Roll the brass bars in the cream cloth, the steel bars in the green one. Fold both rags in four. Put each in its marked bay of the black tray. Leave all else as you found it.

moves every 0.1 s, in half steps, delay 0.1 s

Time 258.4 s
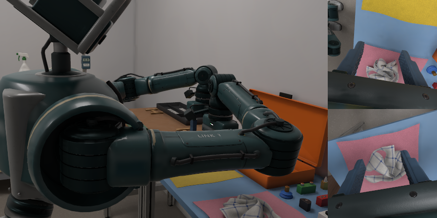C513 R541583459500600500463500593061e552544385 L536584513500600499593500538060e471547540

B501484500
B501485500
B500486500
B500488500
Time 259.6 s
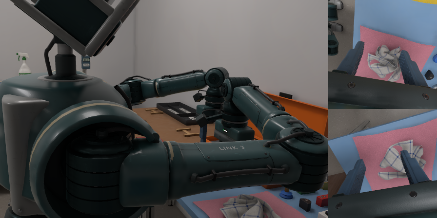C513 R547583447500600500463500593061e557544374 L542584501500600499593501538060e476547529

L498508498494486501496
L499516494486472502491
L499518494484468499500
L499518494484468499496
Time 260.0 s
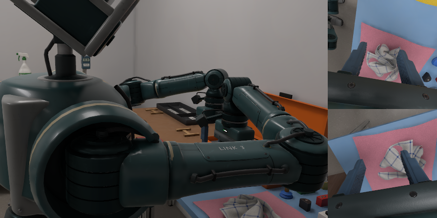C513 R547583448500600500463500593061e557544374 L542586500500600492587504550051e474549530

L499518494484470501500
L499520494484468501496
L499520494484468501500
L499518494484468501496
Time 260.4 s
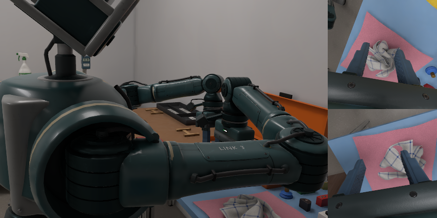C513 R547583448500600500463500593061e557544374 L542590499503598481572512569043e470553531

L499518492484468499500
L499518492484470499495
L499518494484470501500
L499518494484468501496
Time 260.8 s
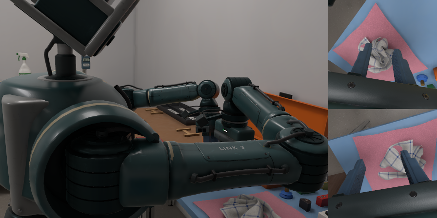C513 R547583448500600500463500593061e557544374 L541594497508595470553521582034e466557532

L502518490484468499500
L502520486482470501500e477508506
L502520486479472505500
L503520484479474507497
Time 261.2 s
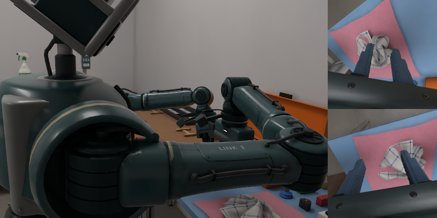C513 R547584448500600500463500593061e557544374 L542599495516590460532533589030e461559533

L505522481476474508500
L508522477476476510500
L508522475476476510500
L508522473476476510496
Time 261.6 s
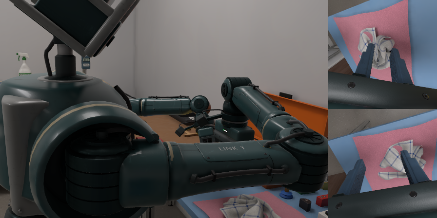C513 R547583448500600500463500593061e557544374 L543603490519583448512550586027e460563532

L508522475476476510500
L508522475476476510500
L506522475476476510500
L506520475476476508497
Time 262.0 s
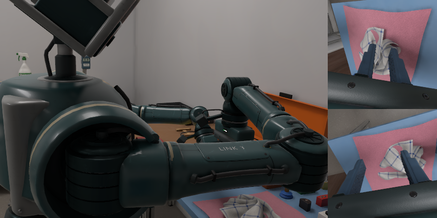C513 R547583448500600500463500593061e557544374 L545608485522576439494564577023e459567531

L508520475476476508500
L508522477476478508500
L505514485485486506500
hold
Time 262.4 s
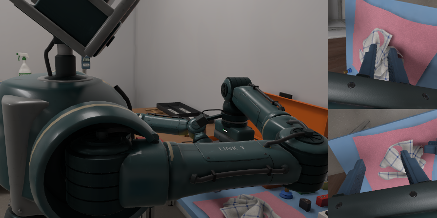C513 R547583448500600500463500593061e557544374 L546613479530565430475576560020e457573530

hold
hold
L500502500
L500506500
L500510498
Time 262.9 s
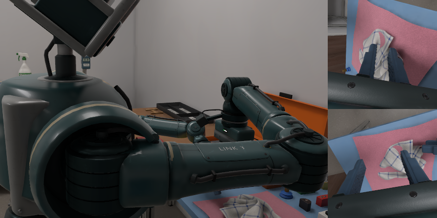C513 R547583448500600500463500593061e557544374 L546613479530564430475577559020e457573530

L501512496
L502512498
L502510498
L500510498
